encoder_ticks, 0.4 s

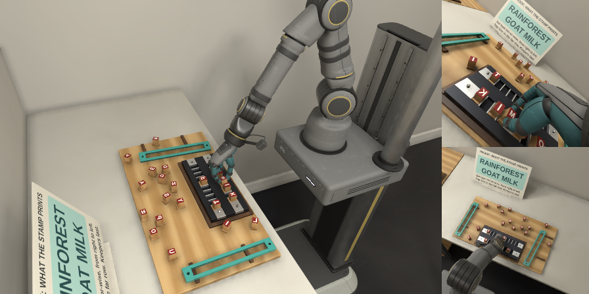R joints 29 12 24 139 109 4 -112, 415 12 56, -9 12 -99, 100 0 -9, 6, tips 13 25 104, 13 51 105, 5 38 53. Torso joints 581. Base. Camera 732 646 754, -34 -70 -63, -92 40 5
2377,2185,2326,3632,3293,2095,775,6,13,25,104,13,51,105,5,38,53,581,0,0,2048

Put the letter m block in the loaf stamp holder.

1791,2182,1793,3677,3894,2170,245,0,14,37,100,15,39,101,5,38,53,581,0,0,2048
